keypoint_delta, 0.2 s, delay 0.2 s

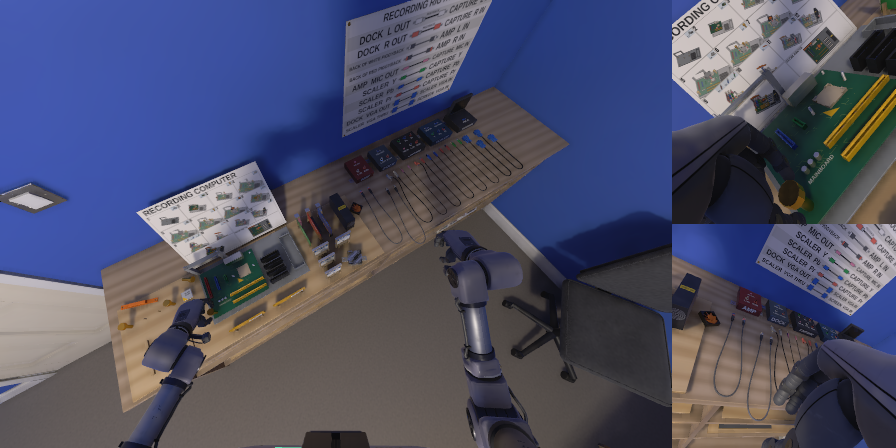R 331 679 212, 0 100 0, -1 0 100, 32, tips 15 23 124, 23 70 125, 5 70 126, -13 70 122, -33 70 109. L -448 852 39, 1 100 -1, 26 -1 -97, 16, tips 15 -25 124, 22 -68 125, 5 -44 72, -11 -40 64, -27 -38 58. Base. Head 0 66. Camera 926, 0 91 41, 100 0 0

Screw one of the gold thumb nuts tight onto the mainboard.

R500500500500500496500500505t500500500i500500500m500500500r500500500l500500500 L503500498526499519471499485t500500500i500500500m500500502r500500502l500500501 B500500500
